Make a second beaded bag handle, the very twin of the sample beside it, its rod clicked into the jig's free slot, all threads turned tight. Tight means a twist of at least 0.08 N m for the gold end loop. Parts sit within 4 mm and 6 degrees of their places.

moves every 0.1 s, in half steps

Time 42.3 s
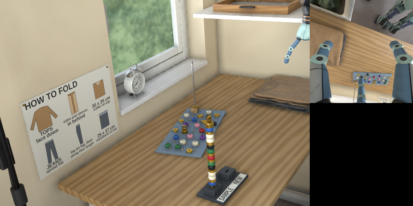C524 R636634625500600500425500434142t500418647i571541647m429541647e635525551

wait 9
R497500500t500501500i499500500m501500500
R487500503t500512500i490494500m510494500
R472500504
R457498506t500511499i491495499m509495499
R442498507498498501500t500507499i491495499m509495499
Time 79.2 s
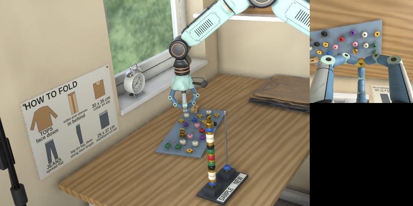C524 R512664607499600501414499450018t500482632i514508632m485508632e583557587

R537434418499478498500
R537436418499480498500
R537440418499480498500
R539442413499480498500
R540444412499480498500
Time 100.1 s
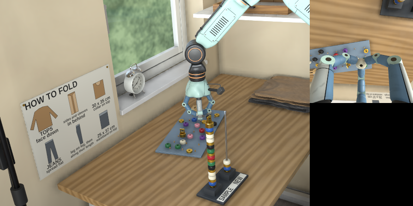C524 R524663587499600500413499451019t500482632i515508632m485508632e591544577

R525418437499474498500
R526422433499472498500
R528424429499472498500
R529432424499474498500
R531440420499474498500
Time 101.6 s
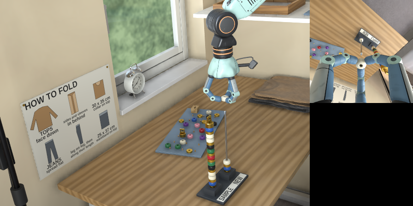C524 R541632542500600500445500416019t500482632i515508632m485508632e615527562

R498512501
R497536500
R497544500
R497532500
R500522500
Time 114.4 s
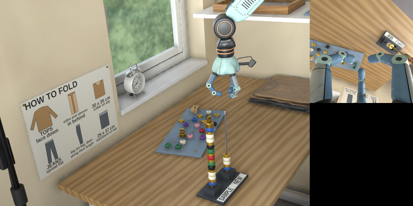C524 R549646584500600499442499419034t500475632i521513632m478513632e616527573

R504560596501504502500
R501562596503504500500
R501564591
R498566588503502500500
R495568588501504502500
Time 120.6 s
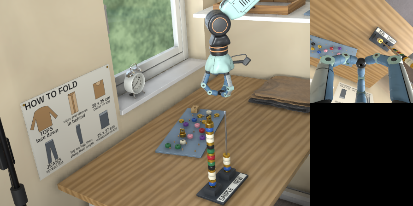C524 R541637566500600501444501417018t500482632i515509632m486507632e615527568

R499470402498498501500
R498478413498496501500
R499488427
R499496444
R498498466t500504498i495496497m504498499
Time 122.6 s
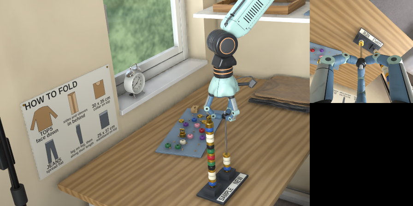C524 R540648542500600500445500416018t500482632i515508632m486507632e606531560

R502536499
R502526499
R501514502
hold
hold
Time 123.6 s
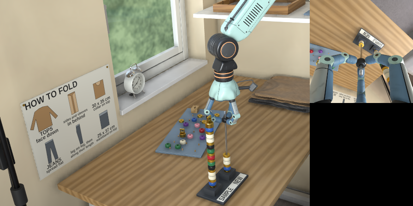C524 R541650542500600500445500416022t500480632i516509632m484508633e606532560

R498434501500502500500t500494500i506503500m493504499
R492416509500514500500t500496500i504503500m494505499
R483410521500524500500m496503500
R466438544499530498500m499501500
R449476568499532498500m501500500
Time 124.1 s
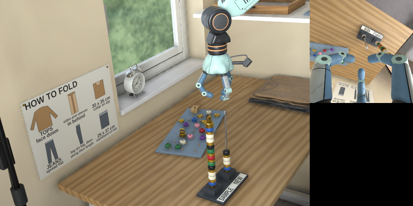C524 R536630549500600499431499428035t500475632i522512632m477513632e613528563

R443518576502532499500
R444546575502534499500
R446564570500534500500
R451572567501532502500
R453576563501532502500
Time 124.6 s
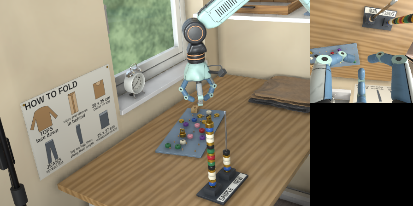C524 R522644569501600499412500453034t500475632i522512632m478513632e599537568

R456580560501532502500
R456582557501532502500
R458584556501532502500
R459586555501532502500
R461586554501532502500
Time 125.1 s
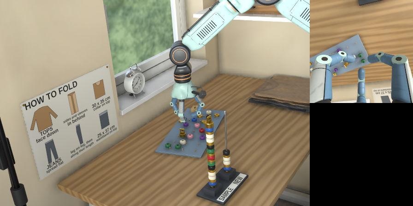C524 R510667585501600499402501481034t500475632i522512632m478513632e583553576

R461588551501532502500
R463590547501532502500
R468584540501526502500
R476570531501520502500
R483556521
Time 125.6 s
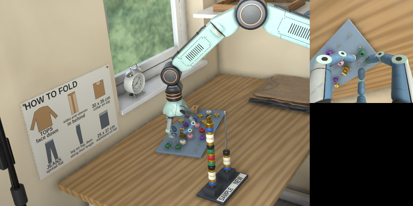C524 R502688596501600499400501505034t500475632i522512632m478513632e571572582

R490542513
R495522504501500502500
R498508501
hold
hold
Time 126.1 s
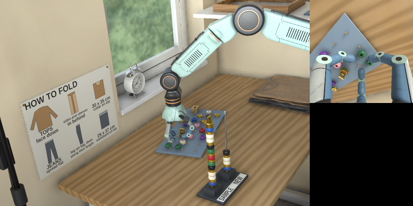C524 R501692597500600500400500505034t500475632i522512632m478513632e569577583

R500518497
R500536497
R499542498
R500538500
R500530500
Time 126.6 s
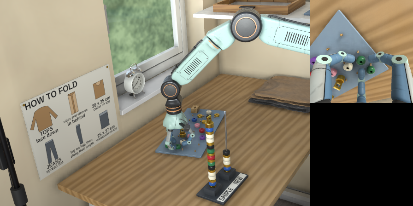C524 R501701597501600500400501505034t500475632i522512632m478513632e568583583

R500522500
R500514500
R500510500
hold
hold
Rt500505501i496498501m504498501
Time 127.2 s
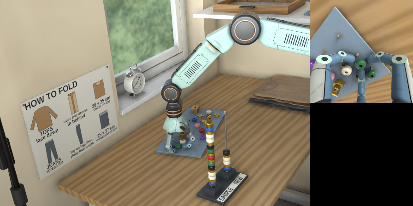C524 R501703597500600500400500505034t500475632i522512632m478513632e567585583

hold
Rt500505500
Rt500504500i495498500m504497500
Ri495497500m504497500
Rt500503500m504497500
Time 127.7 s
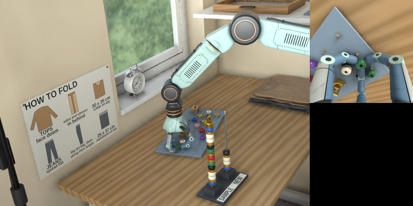C524 R501703597500600500400500505022t500481633i516510633m483510633e567585583

Rt500504500i496497500m504497500
Rt500500499i498499499m502499499
Rt500502498i496498497m504498497
Rt500503497i494497496m506497496
hold
R502494499
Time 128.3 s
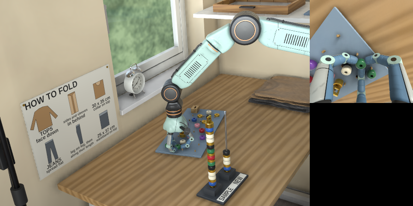C524 R501703597500600500400500505019t500482632i514508632m485509632e567585583

R502484499
R502464499
R503444495i495497497
R509422485500488500500
R517408476500476500500
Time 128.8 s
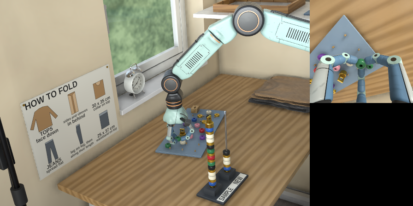C524 R502692595500600500400500502019t500482632i514508632m485509632e570576582

R525402467500468500500
R532402462500464500500
R534406456499464498500
R537408450499464498500
R541412445500462497500
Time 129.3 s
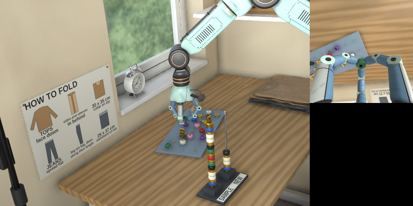C524 R509668586499600500404499474018t500482632i514508632m485509632e582553576

R542414444500462497500
R544418440499464498500
R546424436499464498500
R551430432499462498500
R554434430499462498500
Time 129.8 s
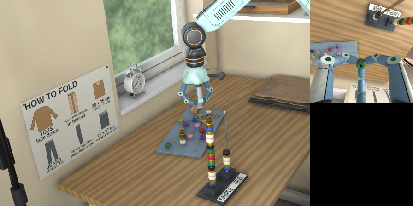C524 R523644567499600500421500439018t500482632i514508632m485509632e598537568

R557442424499464498500
R558452421500464497500
R553466425500468497500
R548478434499474498500
R539488449499484498500
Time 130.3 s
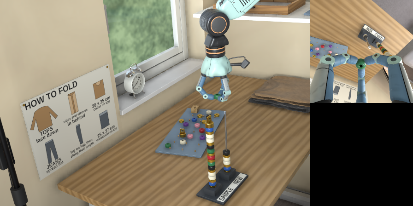C524 R537632547500600500443500418018t500482632i514508632m485509632e613528563

R527494463m505496497
R514498479
hold
hold
hold
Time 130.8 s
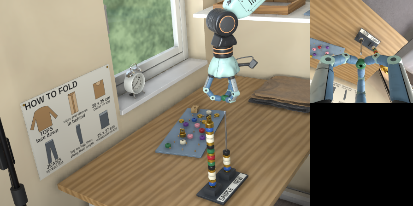C524 R541631542500600500445500416018t500482632i514508632m485508632e615527562

R500526500
R500548500
R499544498
R499526498
R500518500
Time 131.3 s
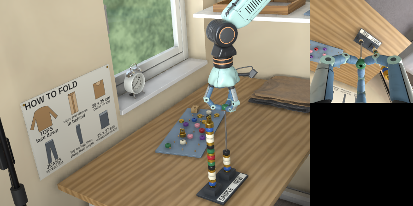C524 R541640542501600500445500416018t500482632i514508632m485508632e611529561

R500514500
R500514500
R500516500i496496497
R500524500
R500532500
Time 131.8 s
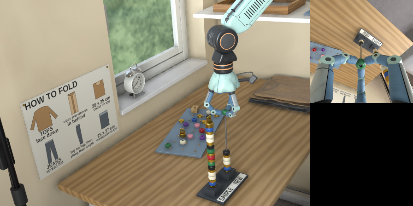C524 R541645542500600500445500416018t500482632i515507632m485508632e608530560

R500538500
R500540500
R500534500
R501526502
R501514502
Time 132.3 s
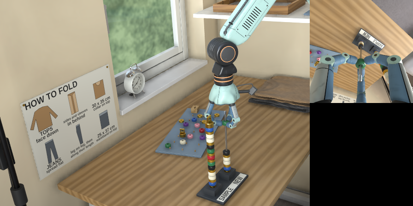C524 R541654542500600500445500417018t500481632i515507632m485508632e603533559

hold
hold
R500498500i496498498m503497498
R500494500t500501499i499499499m501499499
R500482500t500499500i501500500m499501500
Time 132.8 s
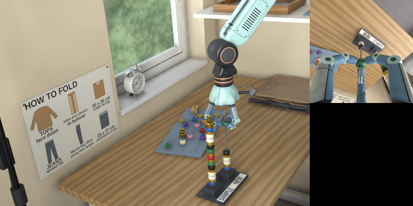C524 R541654542500600500445500417019t500481632i515508632m485508632e603533559

R500468500t500497500i503501500m497502500
R501452502t500495500i504502500m496502500
R498436504t500493501i507504500m494504500
R496420514500498500500t500496500i505504500m496503500
R491412527500494500500t500499500
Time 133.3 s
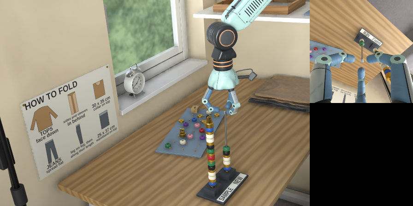C524 R540639543500600500446500416033t500474633i521511632m479512632e611529561

R484426554500492500500
R477448577500490500500
R472476593500488500500
R470498598500488500500
R470514598502488499500
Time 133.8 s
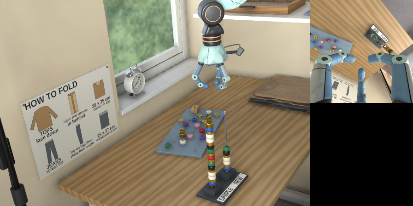C524 R534628564500600499454499411034t500475633i522512632m479512632e614528568

R470524598502488499500
R470532598500488500500
R470538595501488502500
R472542591503490500500
R472546591503490500500
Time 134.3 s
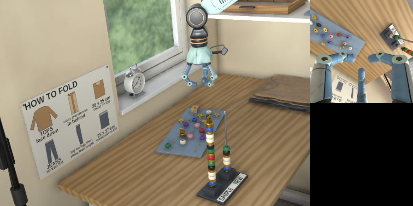C524 R527636590501600499464499407034t500475633i522512632m479512632e603535576

R471550589501488502500
R471552589501488502500
R474552587501488502500
R474556587501488502500
R474558584501490502500
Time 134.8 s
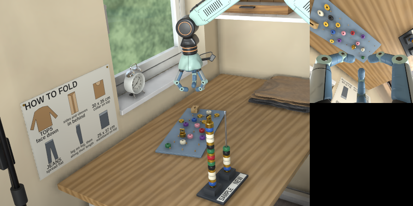C524 R520650615500600499475499403034t500475633i522512632m479512632e592547588

R473560582501490502500
R473562579501488502500
R475564578501488502500
R475570578503488500500
R475572575503490500500
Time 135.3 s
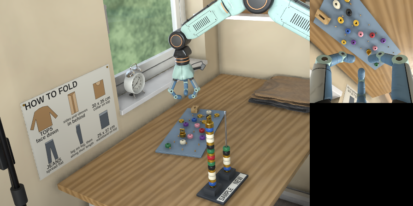C524 R513667637501600499486499401034t500475633i522512632m479512632e582566601

R476574570501490502500
R478576569501488502500
R482572555501492502500
R487564538501496502500
R490554523
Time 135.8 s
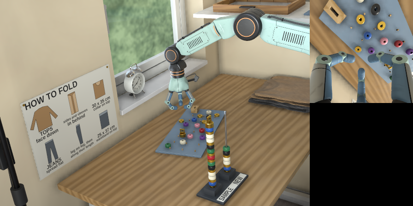C524 R509686653501600499494499400034t500475633i522512632m479512632e576591610

R494540512
R497522505
hold
hold
hold
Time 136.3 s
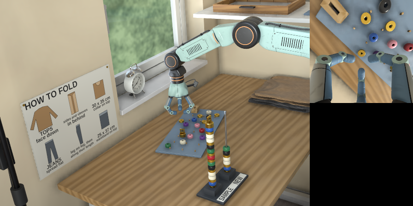C524 R508692655500600500494500400034t500475633i522512632m479512632e576597611

hold
R502520499
R502538499
R502544499
R500536500501498502500
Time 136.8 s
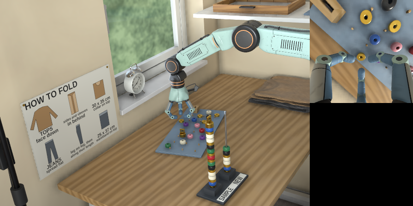C524 R508698655500600500494500400034t500475633i522512632m479512632e575601612

R500530500
R500522500
R500514500
R500510500
hold
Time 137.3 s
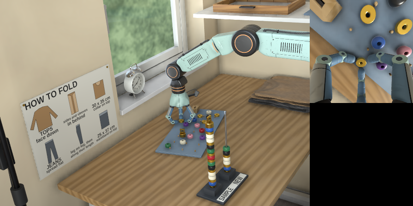C524 R508703655500600500495500400034t500475632i522512632m479513632e575604612

Ri500500501m500500501
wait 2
Rt500505501i496498501m504498501
hold
Rm504497500
Rt500504500i495498500m504497500
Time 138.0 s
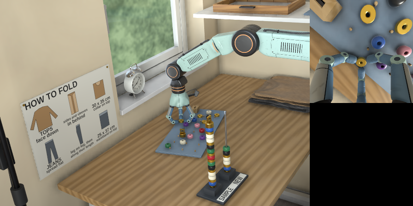C524 R508703655500600500495500400027t500479633i519511633m481511633e575604612

Ri495497500m504497500
Rt500503500m504498500
Rt500503500i496497500m505498500
Rt500499500i499500500m501500500
Rt500501498i497498498m503499498
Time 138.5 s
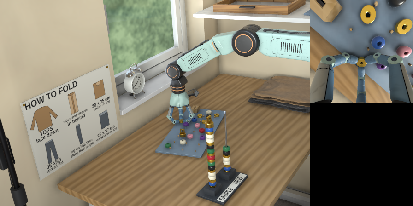C524 R508703655500600500495500400020t500482633i516509633m485508633e575604612

Rt500503497i494497496m505497496
R500500500
R500492500
R500476497
R503456490
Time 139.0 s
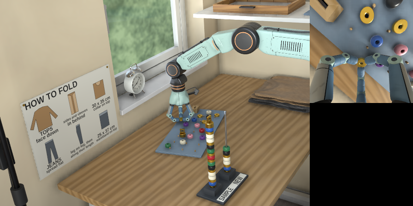C524 R508700655500600500495500400018t500482632i515509632m486507632e575602612

R507438477500502500500
R514424456500504500500
R519418440499508498500
R523418429499512498500
R527424421499514498500
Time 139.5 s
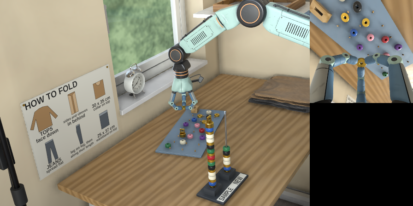C524 R513679640499600500487500401018t500482632i515509632m486507632e579576604

R526430416499514498500
R526434413499514498500
R526436411499514498500
R528436409499514498500
R528440409499514498500
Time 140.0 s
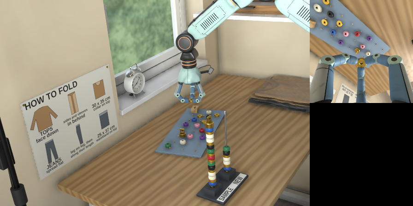C524 R520662616499600501474500403018t500482632i515509632m486507632e587553591

R528444407499514498500
R528444407499514498500
R528446407499514498500
R529450404499514498500
R529452401499514498500
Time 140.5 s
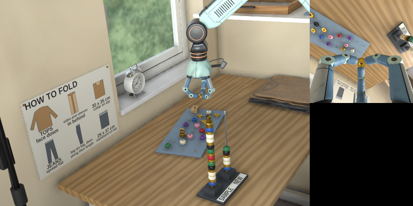C524 R527647590499600501462501408018t500482632i515509632m486507632e599538578

R529454404498512497500
R529456401499512498500
R529458401499514498500
R531462397497514500500
R529468398497514500500
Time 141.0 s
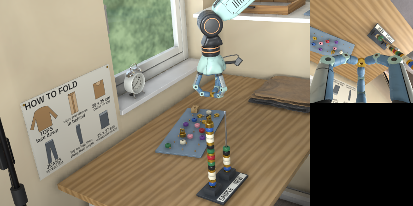C524 R535636563499600501451500413018t500482632i515509632m486507632e610530568

R529472404499512498500t500503499i496496498m505499498
R525480412499510498500
R521488427
R515494445
R510498467499502498500i494497497
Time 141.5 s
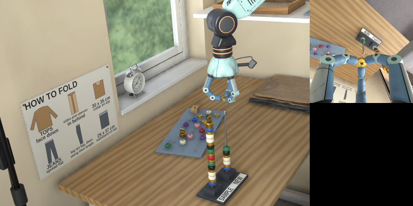C524 R541632543500600501445500416018t500482632i516508632m486508632e615527562

hold
R500500497
hold
hold
R497524500
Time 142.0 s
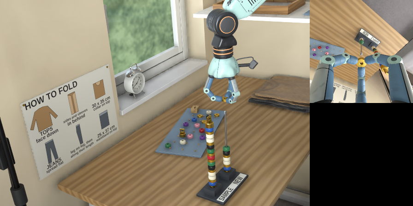C524 R541632542500600500445500417018t500482632i516508632m486508632e615527562

R497546500
R498542501498500501500
R500526500
R500516500
R500514500
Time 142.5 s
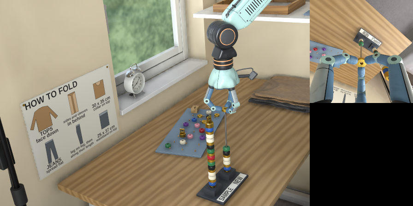C524 R541641542500600499445499417018t500482632i516508632m486508632e611529561

R500514500
R500516500
R500522500
R500530500
R500536500
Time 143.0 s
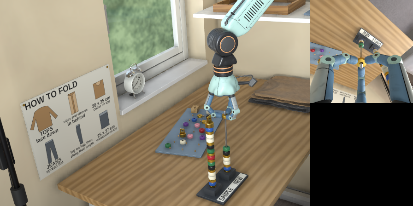C524 R541647542500600500445500417018t500482632i515508632m486508632e608531560

R500536500
R500532500i494497496m504497498
R500524500
R500514500
hold
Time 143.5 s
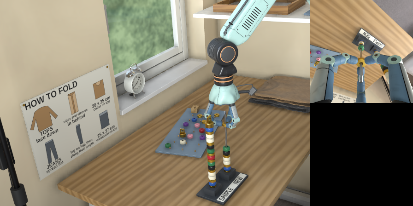C524 R540654542500600499445500417018t500482632i515508632m485507632e604533560

hold
hold
R502496499t500501500i497499499m502499499
R502492499t500500499i499500500m501500500
R500482500t500498500i502501500m498501500
